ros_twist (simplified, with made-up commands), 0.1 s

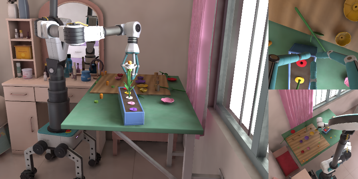R 611 -214 890, 2 -22 -98, 100 -1 2, 15, tips 0 -14 199, 12 7 199, -12 8 199. Base. Camera 948 -1640 1253, -21 94 -28, 97 22 2

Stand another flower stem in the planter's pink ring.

twist: {linear: {x: 0.007, y: 0.080, z: -0.093}, angular: {x: 0.12, y: 0.48, z: -0.75}}
gripper: {position: 0.016}
thumb: {thumb_x: 0.000, thumb_y: 0.000, thumb_z: 0.000}
index: {index_x: 0.000, index_y: 0.000, index_z: 0.000}
middle: {middle_x: 0.000, middle_y: 0.000, middle_z: 0.000}
cmd_vel: {linear: {x: 0.000, y: 0.000}, angular: {z: 0.00}}
